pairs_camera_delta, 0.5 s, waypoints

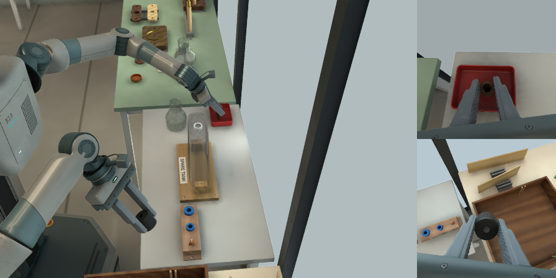R -158 204 1097, 50 71 49, -38 69 -61, 40. L 51 -126 1900, 54 49 69, 28 67 -69, 27. Camera 1272, 1 -72 -69

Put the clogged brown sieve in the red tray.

R: position x=+0 y=+0 z=+0 rotation rx=+0.1 ry=+0.0 rz=+0.0 grip=-12 | L: position x=+0 y=-6 z=-6 grip=+20
